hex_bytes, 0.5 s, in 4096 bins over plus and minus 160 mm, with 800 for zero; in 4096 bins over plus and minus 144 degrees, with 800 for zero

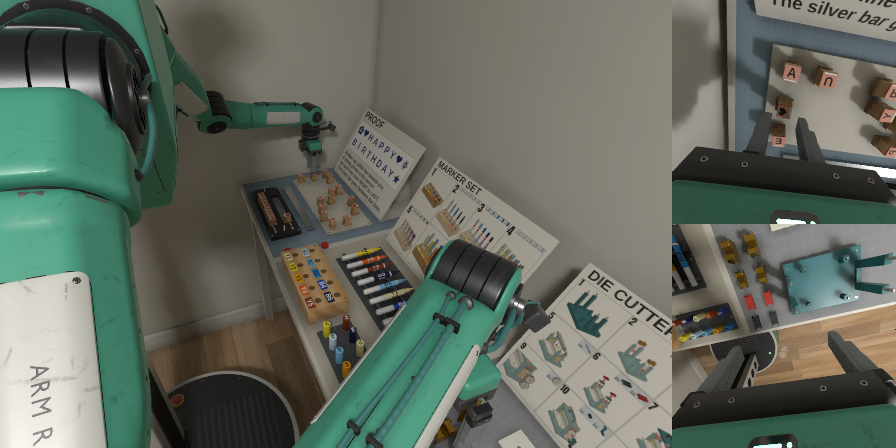R 137 473 265, 0 100 0, 34 0 -94, 110. L -87 682 1304, 0 100 0, 38 0 -93, 32. Base. Camera 740, 1 59 81, 100 -1 0

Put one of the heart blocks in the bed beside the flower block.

7FC8017FF8008008000008097F58A17FB8007F5B59800800800
